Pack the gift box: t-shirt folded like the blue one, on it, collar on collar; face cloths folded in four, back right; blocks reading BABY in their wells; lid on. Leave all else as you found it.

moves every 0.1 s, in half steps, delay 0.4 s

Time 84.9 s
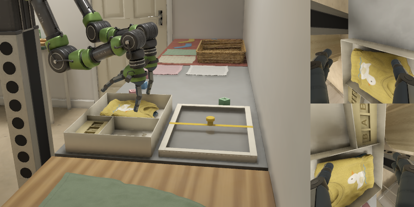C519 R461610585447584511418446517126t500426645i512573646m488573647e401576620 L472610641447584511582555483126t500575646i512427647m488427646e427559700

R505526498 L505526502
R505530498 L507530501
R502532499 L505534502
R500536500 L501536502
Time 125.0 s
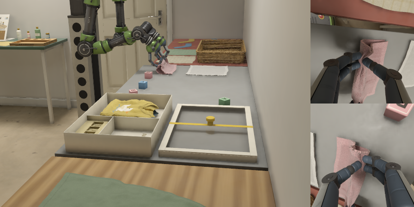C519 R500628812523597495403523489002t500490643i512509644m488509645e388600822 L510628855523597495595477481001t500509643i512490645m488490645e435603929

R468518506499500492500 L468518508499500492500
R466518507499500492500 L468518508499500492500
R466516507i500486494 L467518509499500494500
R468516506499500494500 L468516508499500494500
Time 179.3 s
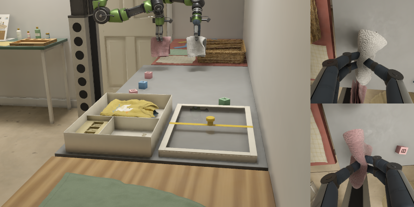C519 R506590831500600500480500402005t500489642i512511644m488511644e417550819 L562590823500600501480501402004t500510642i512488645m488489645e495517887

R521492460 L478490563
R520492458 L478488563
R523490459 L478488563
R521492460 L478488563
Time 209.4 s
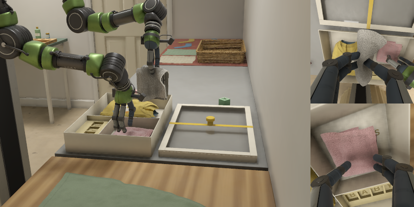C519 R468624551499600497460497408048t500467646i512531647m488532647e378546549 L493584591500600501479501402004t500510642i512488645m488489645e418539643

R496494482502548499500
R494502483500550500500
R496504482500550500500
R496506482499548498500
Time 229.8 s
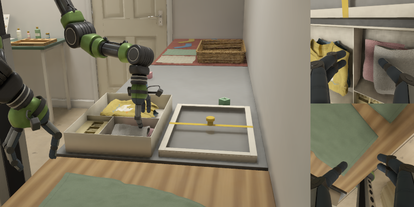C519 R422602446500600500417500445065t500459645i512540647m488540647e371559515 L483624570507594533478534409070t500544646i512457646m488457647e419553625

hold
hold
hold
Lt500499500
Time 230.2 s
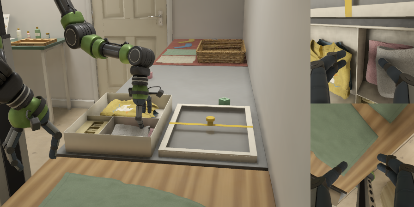C519 R422602446500600500417500445065t500459645i512540647m488540647e371559515 L484626573507594533478534409070t500544646i512457646m488457647e419554627

hold
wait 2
L497486503500502500500
L497472503498504501500t500500499
L499460503
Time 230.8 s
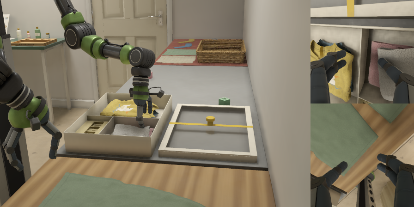C519 R422602446500600500417500445065t500459645i512540647m488540647e371559515 L484627575507594533478534409069t500544646i512457646m488457647e418554628

L500454504496506502500
L501452506494514501500t500500501
L500450511491524500500t500500501i500501500m500501500
L499450513488532499500
L500450515488534499500t500499500
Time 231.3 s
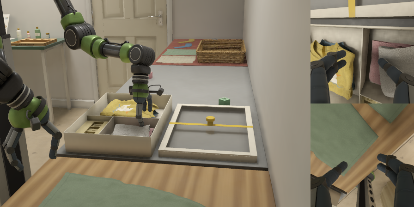C519 R422602446500600500417500445065t500459645i512540647m488540647e371559515 L484624575507594533476534409069t500544645i512457646m488457647e418555628

L501450517488536499500
L502452514488534499500
L500466511490526498500
hold
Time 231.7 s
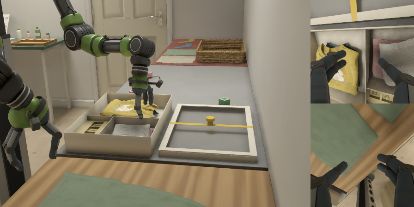C519 R422602446500600500417500445065t500459645i512540647m488540647e371559515 L484616576510595528467530410069t500544646i512457646m488458647e417556631

L500490504
hold
hold
hold
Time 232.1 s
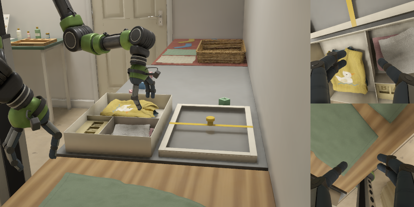C519 R422602447500600500417500445065t500459645i512540647m488540647e371559515 L485609577516597520452525416068t500543646i512458646m488458647e415558633

L513498523499516503500
L523498542498530501500t500499500i500501500m500501500
L530500557494540496500
L528500557489542490500
L523500555485542481500
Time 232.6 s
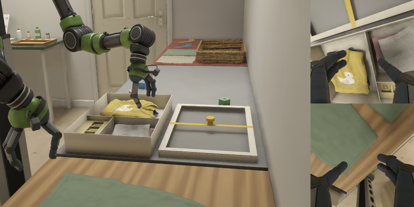C519 R422602446500600500417500445065t500459645i512540647m488540647e371559515 L485608578517597518450524417068t500543646i512458646m488458647e415558634

L519500553481540473500
L516500550482538471500
L515500548482534471500
L516502550487534471500
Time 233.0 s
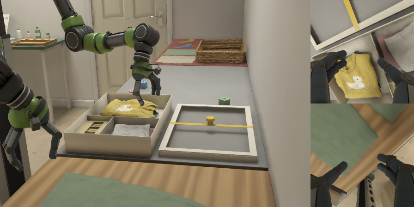C519 R422602446500600500417500445065t500459645i512540647m488540647e371559515 L489608583519597514438523425067t500542646i512458647m488458647e416558637

L518502553489536472500t500499500i500501500m500501500
L521502561495540474500
L522502567500542476500
L522502573507544477500
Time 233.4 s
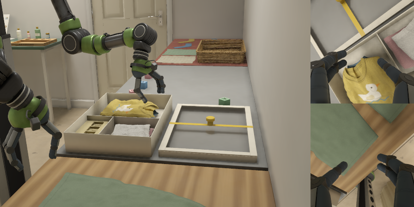C519 R421602447500600500417500445065t500459645i512540647m488540647e371559515 L492609591533594499426525437067t500542646i512458647m488458647e410562644

L521502576512546479500
L519502577518544481500
L517502576522542481500
L518502573526538484500
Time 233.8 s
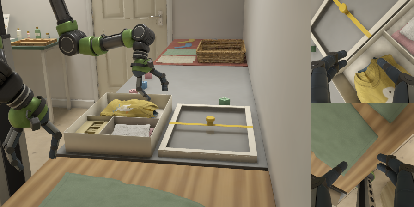C519 R422602446500600500417500445065t500459645i512540647m488540647e371559515 L496609600546588485419535453065t500542646i512459647m488459647e406565650

L516500570530536484500
L515500572531534486500i500501500m500501500
L513500573534534487500
L512502574534534489500
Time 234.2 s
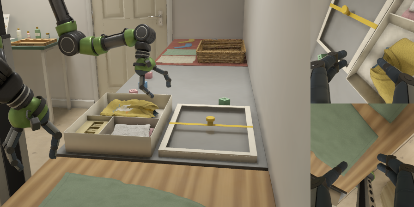C519 R422602446500600500417500445065t500459645i512540647m488540647e371559515 L500609611551584480415547476065t500542646i512459647m488459647e404565653

L510502575534534489500
L508502575535534491500t500496500i500503500m500503500
L507502578536534492500t500499500i500501500m500501500
L503502580537534494500
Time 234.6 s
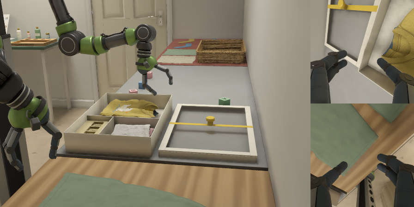C519 R422602446500600500417500445065t500459645i512540647m488540647e371559515 L502609620554582482416554498065t500542646i512459647m488459647e404566654

L501502579536534497500
L499502580537534499500
L498502582538534501500
L498502582537534503500
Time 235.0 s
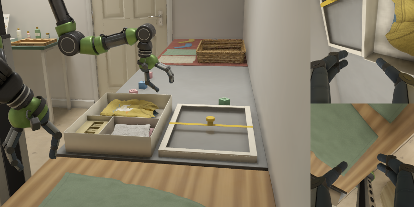C519 R422602446500600500417500445065t500459645i512540647m488540647e371559515 L504610633556582487422557527061t500540646i512461647m488461647e403566655

L495502581536534506500t500499500i500501500m500501500
L495502581534534511500
L494502579533534514500
L493502582531536519500
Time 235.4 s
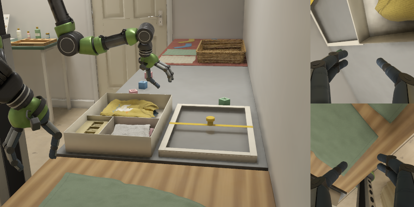C519 R422602446500600500417500445065t500459645i512540647m488540647e371559515 L505610644555583492429552548062t500540646i512461647m488461647e402566656

L492502580528536523500
L492502580525536526500
L492502578522534529500
L492500574519534531500
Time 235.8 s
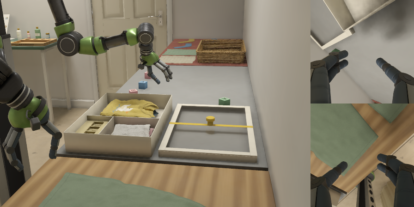C519 R422602447500600500417500445065t500459645i512540647m488540647e371559515 L504611658551586499440536571061t500540646i512461647m488461647e401566658

L492502570514532531500
L493502571512534532500
L489502573509534533500t500499500i500501500m500501500
L485502579507538534500
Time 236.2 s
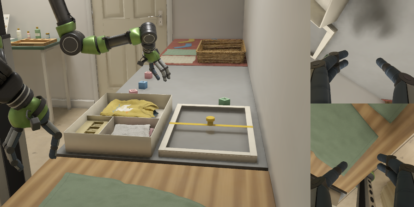C519 R422602447500600500417500445065t500459645i512540647m488540647e371559515 L503611670539592502452518586061t500540646i512461647m488462647e404566659

L481502583504538533500
L473502587502540530500
L468504589500540524500t500499500i500501500m500501500
L462504596499544518500
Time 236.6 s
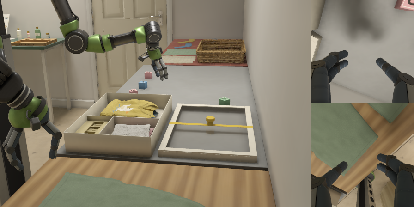C519 R422602447500600500417500445065t500459645i512540647m488540647e371559515 L502612681523597503467505594060t500539646i512462647m488462647e409564661

L455506604499546513500
L448506609500550509500
L443510612501550506500
L438514610501550502500
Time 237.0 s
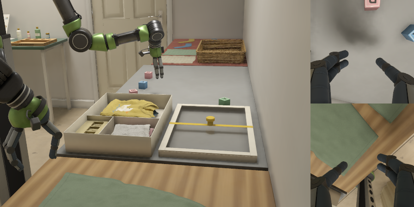C519 R422602447500600500417500445065t500459645i512540647m488540647e371559515 L498613694507600502487499599059t500539646i512462647m488462647e411564665

L434522607501548502500
L434540596500544500500
L441556582502536499500
L458550557502524499500
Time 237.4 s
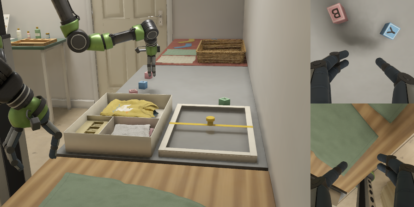C519 R422601447500600500417500445065t500459645i512540647m488540647e371559515 L492614708501600500509500600058t500538646i512463647m488463647e406565668

L475532531502514499500
hold
hold
hold
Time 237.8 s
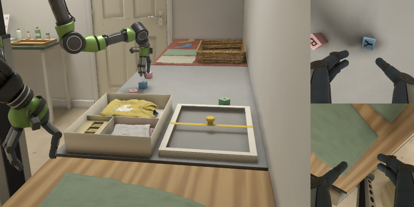C519 R422601447500600500417500445065t500459645i512540647m488540647e371559515 L482619725500600499536501593058t500538646i512463647m488463647e398567670

hold
hold
L498500501
L497500499
